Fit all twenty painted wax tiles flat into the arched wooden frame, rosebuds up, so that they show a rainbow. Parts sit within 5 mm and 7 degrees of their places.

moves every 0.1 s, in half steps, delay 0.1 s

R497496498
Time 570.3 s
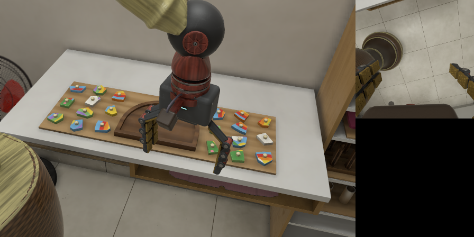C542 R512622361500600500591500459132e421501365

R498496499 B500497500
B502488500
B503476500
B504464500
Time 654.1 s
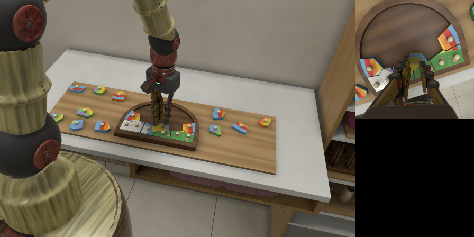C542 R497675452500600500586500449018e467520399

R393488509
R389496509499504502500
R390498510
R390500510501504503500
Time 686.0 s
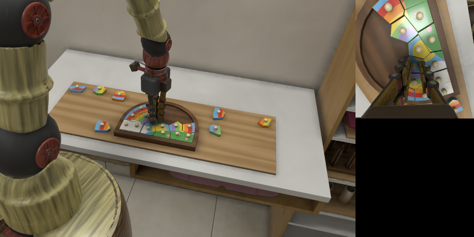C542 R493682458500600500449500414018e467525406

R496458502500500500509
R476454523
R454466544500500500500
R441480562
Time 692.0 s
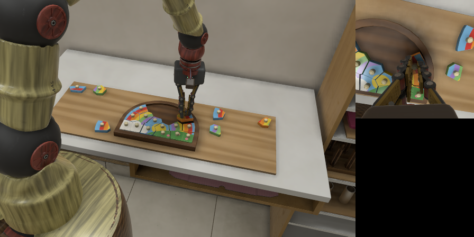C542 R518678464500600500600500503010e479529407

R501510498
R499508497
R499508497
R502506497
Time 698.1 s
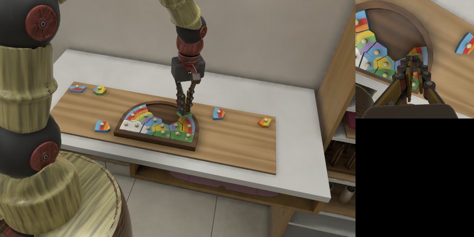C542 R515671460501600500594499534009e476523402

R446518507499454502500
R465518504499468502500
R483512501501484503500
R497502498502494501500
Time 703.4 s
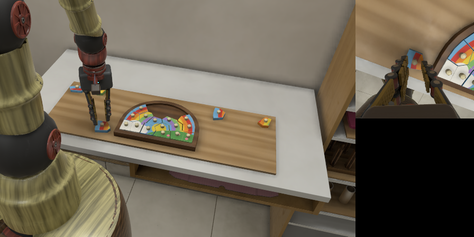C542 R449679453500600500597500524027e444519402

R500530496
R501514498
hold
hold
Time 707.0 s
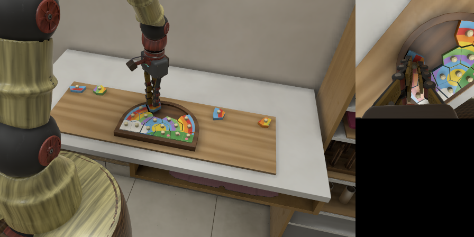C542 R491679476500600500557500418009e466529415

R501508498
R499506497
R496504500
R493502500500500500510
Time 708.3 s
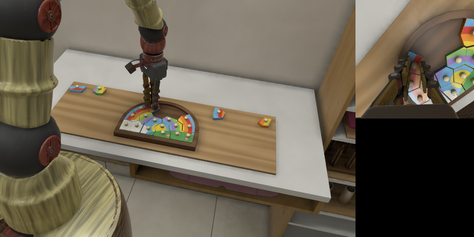C542 R490682477500600500557500418018e466530416

R465452511502488501500
R432464519500476500500
R400480532498470499500
R382488542499470502500
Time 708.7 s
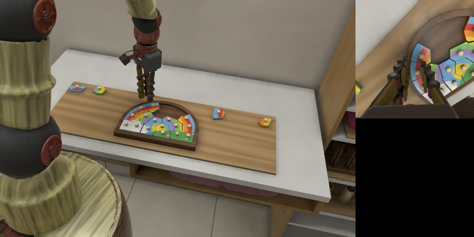C542 R483674479500600501564500423023e460526413

R375494543499470502500
R375496543501470503500
R375496543502470501500
R376496541501470503500
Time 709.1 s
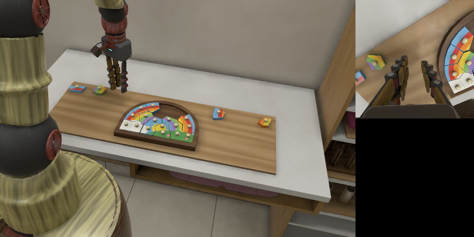C542 R457673489501600500579499439027e448527418

R378498542501470503500
R380504541501472503500
R395512536501472503500
R418518527501470503500
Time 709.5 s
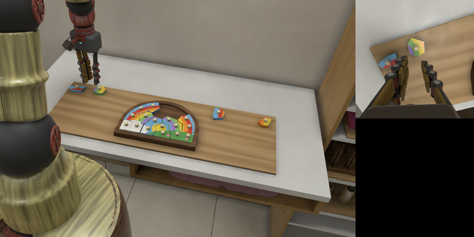C542 R430673498501600499590499457027e435530423

R447522517502470504500
R469520509502474504500
R486510503502484501500
hold
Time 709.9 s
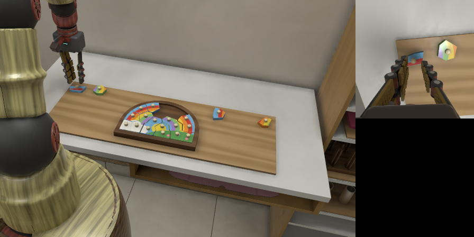C542 R417678503500600500597500477027e428535428

hold
hold
hold
hold
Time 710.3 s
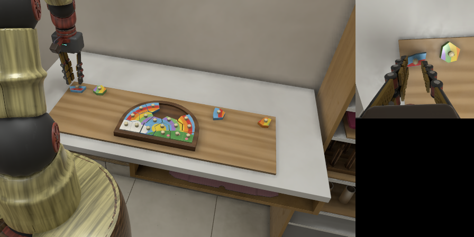C542 R416679503500600500598500480027e428536428

hold
R502496497
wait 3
R502516497
R503534499500500500473
R502532497
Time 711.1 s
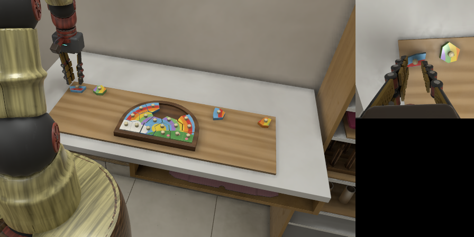C542 R417680503500600500598500480027e428536429

R500514500502500501500
hold
hold
hold
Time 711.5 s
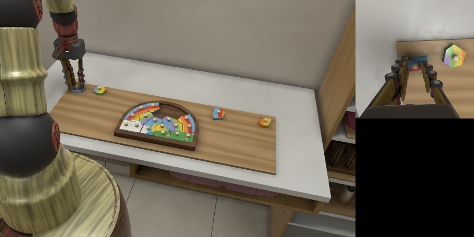C542 R417685503500600500598500480024e428539431

hold
hold
hold
R501468498
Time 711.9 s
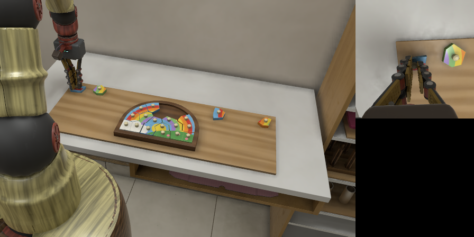C542 R417685503500600500598500480009e428539431

R508440495500502500500
R536426487500510500500
R571436473500520500500
R601458466499526502500
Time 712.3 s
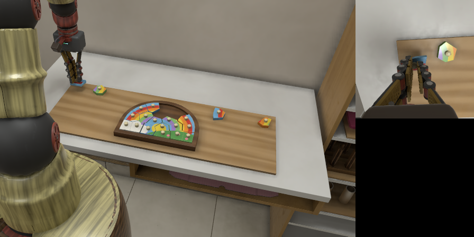C542 R420675502500600501597500477009e430533426

R615480463497526501500
R620496461498524499500
R620498461499524497500
R620496459499526497500
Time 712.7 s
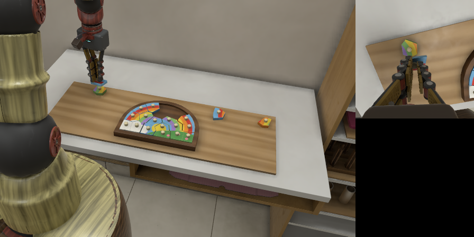C542 R442670495499600500591501459009e442527420

R620496459499526497500
R621496460499526497500
R621498460498524499500
R620498461499524497500
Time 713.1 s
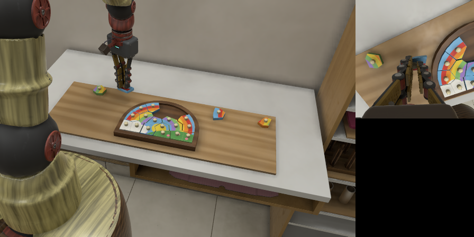C542 R468670487499600500582501443009e453525415

R620500461499526497500
R620500459499526497500
R619502460499526497500
R604508465499524497500
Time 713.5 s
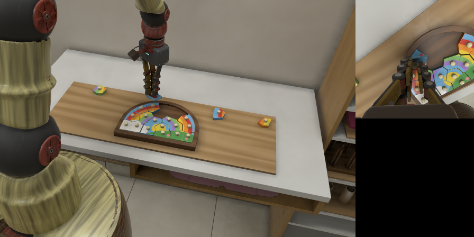C542 R493670479499600500570501429009e465525412

R585516473498524499500
R559520480499526497500
R538518488501524498500
R517510492501514498500
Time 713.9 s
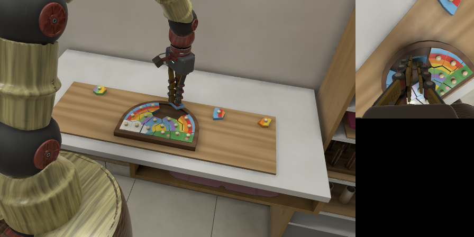C542 R511674473499600500556501417009e475528411

R505502496
hold
hold
hold
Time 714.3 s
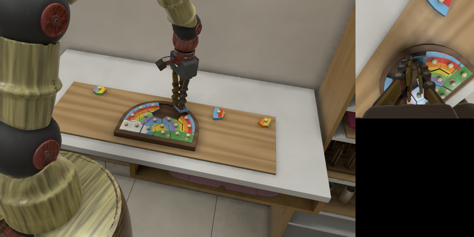C542 R514675472500600500550500414009e477529411

hold
R498496499
hold
R498496499
hold
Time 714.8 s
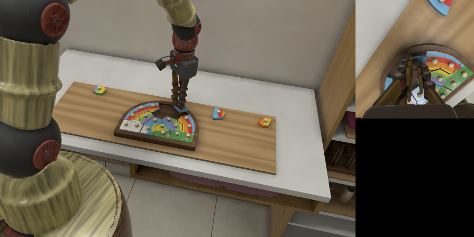C542 R513675473500600500551500414009e476529411

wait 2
R499502497
R499506497
R501510498500498500500
R500508500
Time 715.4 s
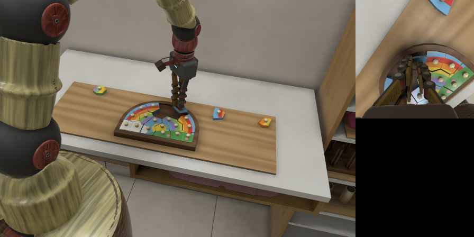C542 R513677473500600500551500414009e477530411

R499508497500498500500
R499508497
R499508497
R501508498
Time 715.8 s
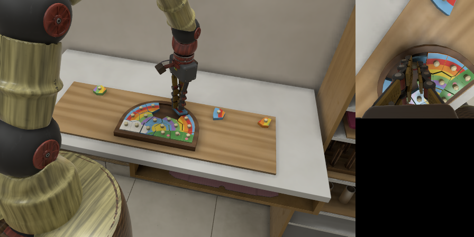C542 R513679473500600500552500414009e477531413

R501508498
R501508498
R507504497
R508502498500500500510
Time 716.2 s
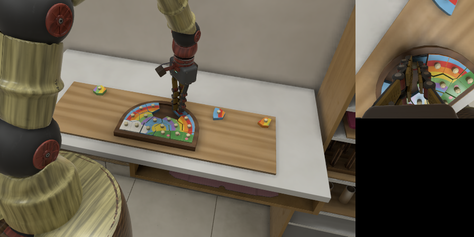C542 R514682473500600500552500414009e478533414

R507498497500500500509
R499496497
R500498500
hold
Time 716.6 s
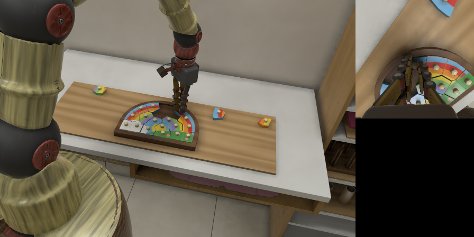C542 R514682473500600500552500414012e479533414

R499498497
hold
hold
R501474498
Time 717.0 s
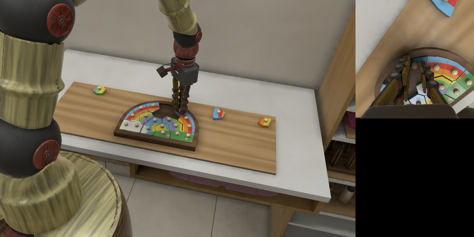C542 R514682473500600500552500414018e479533414

R507454497500500500509
R537450497500498500500
R571464492500496500500
R604480491500494500500
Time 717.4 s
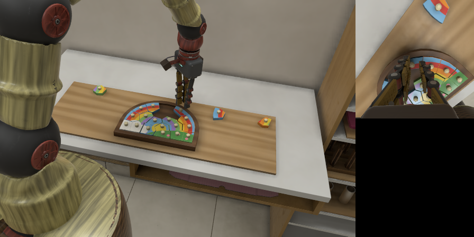C542 R519674472500600500553500415021e478530411

R623490491500494500500
R629496488500494500500
R629498488501494498500
R627496489499494497500
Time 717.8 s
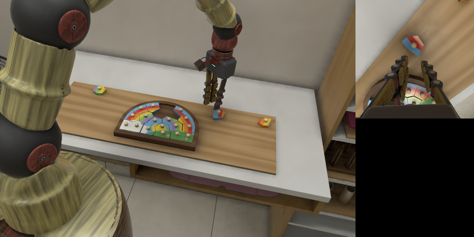C542 R545673471499600500556501417027e491535410

R627496489499494497500
R624500490
R621504490501496498500
R607510491501494498500
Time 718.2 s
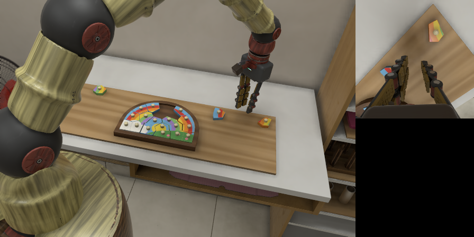C542 R572673469499600500559500419027e505545410

R585516492499494497500
R555520494500494496500
R532520498500494496500
R512510500
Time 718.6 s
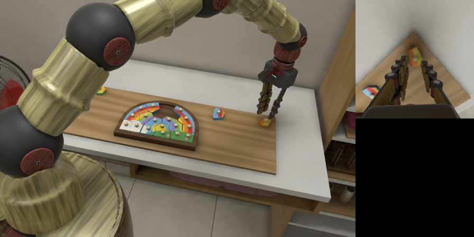C542 R589678467499600500563500422027e516556410

hold
hold
hold
hold
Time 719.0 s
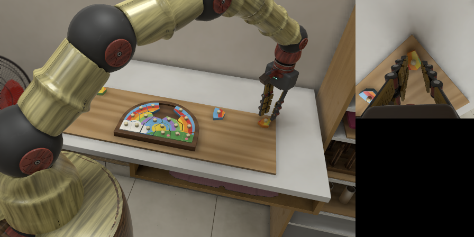C542 R590679467500600500563500423027e517558411

hold
hold
R496496500
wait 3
R497514498
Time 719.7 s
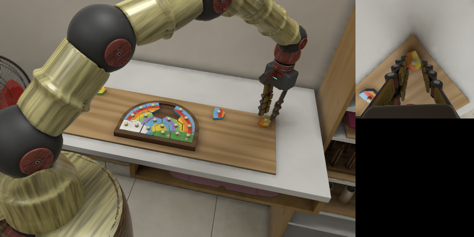C542 R590679467500600500563500423027e517558411

R494530499502500501473
R494530499
R498514499
hold
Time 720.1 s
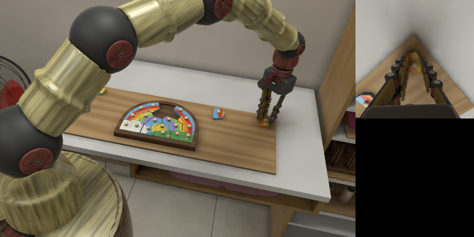C542 R590684468500600500564500423027e518561411

hold
hold
hold
hold
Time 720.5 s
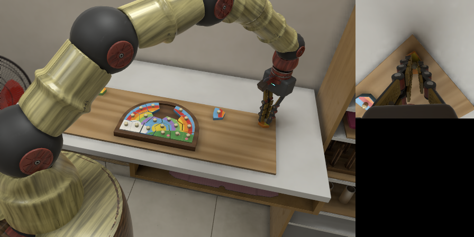C542 R590684467500600500563500423010e518561411

hold
R496468500
R491440499500502500500
R461424499500516500500
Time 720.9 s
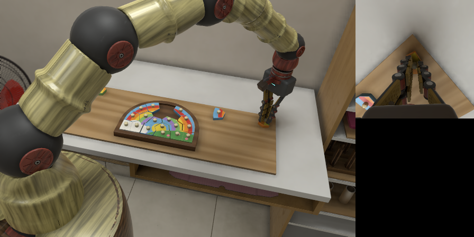C542 R589683467500600500563500423009e517560411

R424436498500532500500
R397456500498548499500
R387478501497560501500
R382494500499566502500
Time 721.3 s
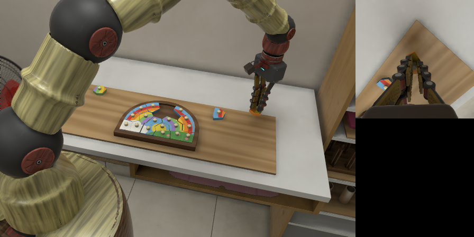C542 R576670467501600501546500411008e507545409

R385496499501566503500
R385496500501566503500
R382496500499566502500
R381496499499564502500
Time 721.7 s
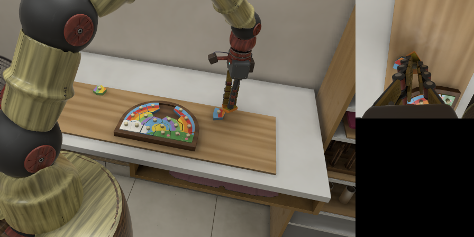C542 R552670468501600501499501400008e495535408

R382496500500564500500
R385500500500566500500
R388502499499566502500
R400508499501564503500
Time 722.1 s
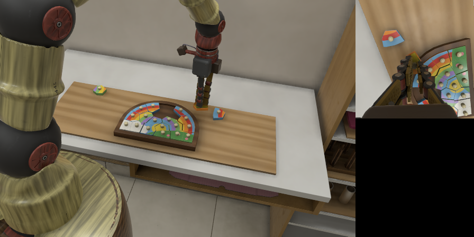C542 R527670468501600500453501412008e481528407

R414514499501558503500
R437518499501546503500
R461516499502532501500
R485510498502518501500
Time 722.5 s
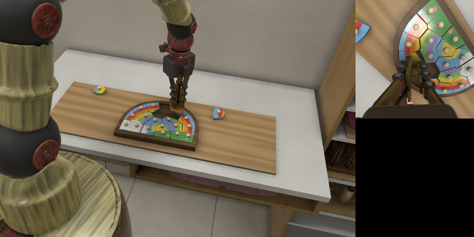C542 R509673468500600500421500438008e473526408

R495502497
hold
hold
R501496498
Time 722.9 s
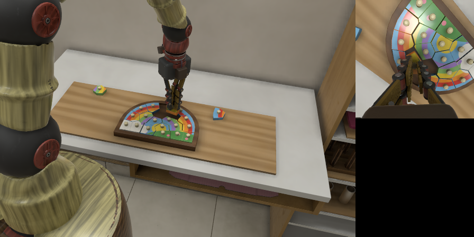C542 R507675468500600500417500445008e473526408

hold
R504496498
hold
hold
hold
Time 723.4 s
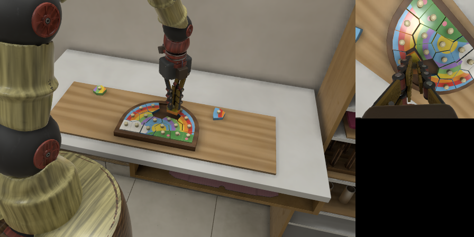C542 R507675468500600500417500444008e473526408

R499500497
R501504498
R501508498
R501508498
R499510497
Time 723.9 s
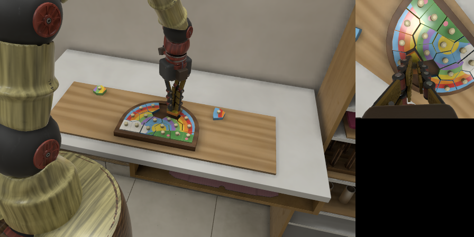C542 R507677468500600500417500444008e473527409

R499508497
R499508497
R498508499
R499510497
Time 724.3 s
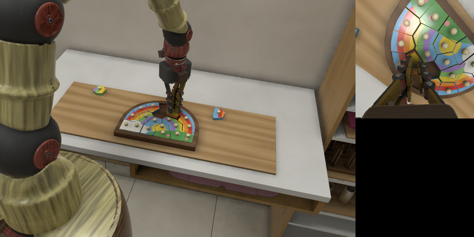C542 R507679468500600500417500444008e474529410

R501508498
R504506498
R508502495
R509500494
